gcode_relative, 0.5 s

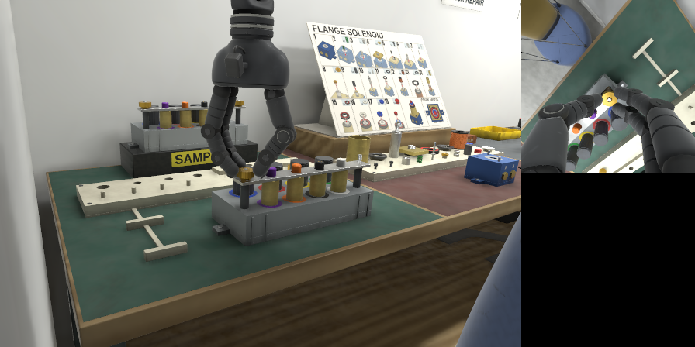R 529 113 124, 0 0 -100, 76 65 0, 17, tips 0 -21 176, 15 19 178, -15 18 178. Base. Camera 55 386 268, 81 -51 -28, -52 -85 4

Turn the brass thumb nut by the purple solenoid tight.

G91 G1 X1.2 Y-1.4 Z2.3 A0.1 B-0.3 C44.3 S23.9
M100 (thumb) 0.0 -2.8 0.5
M100 (index) 0.0 4.2 0.5
M100 (middle) 0.0 4.2 -0.6
